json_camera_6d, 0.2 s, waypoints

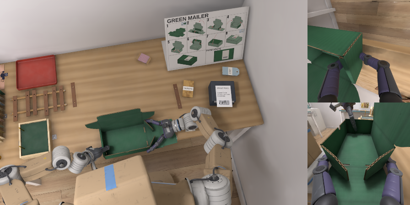R -41 161 1447, -93 30 22, -22 -92 34, 126, tips 0 -81 143, 0 75 146. L -245 221 1417, 28 -10 96, -91 30 29, 5, tips 0 8 144, 0 -13 144. Base. Camera 1438, 0 -35 -94
{"right": {"position": [-0.041, 0.161, 1.447], "rotation": [-0.303, -0.263, -0.916, -0.219, -0.916, 0.336], "gripper": 0.126, "thumb": [0.000, -0.081, 0.143], "index": [0.000, 0.075, 0.146]}, "left": {"position": [-0.245, 0.221, 1.417], "rotation": [0.318, 0.948, 0.008, -0.907, 0.302, 0.293], "gripper": 0.005, "thumb": [0.000, 0.008, 0.144], "index": [0.000, -0.013, 0.144]}, "base": [0.000, 0.000, 0.000]}

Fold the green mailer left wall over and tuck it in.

{"right": {"position": [-0.044, 0.163, 1.448], "rotation": [-0.305, -0.261, -0.916, -0.221, -0.916, 0.335], "gripper": 0.124, "thumb": [0.000, -0.076, 0.144], "index": [0.000, 0.068, 0.148]}, "left": {"position": [-0.244, 0.220, 1.417], "rotation": [0.316, 0.949, 0.009, -0.910, 0.300, 0.285], "gripper": 0.000, "thumb": [0.000, -0.008, 0.135], "index": [0.000, 0.010, 0.132]}, "base": [0.001, 0.001, 0.001]}
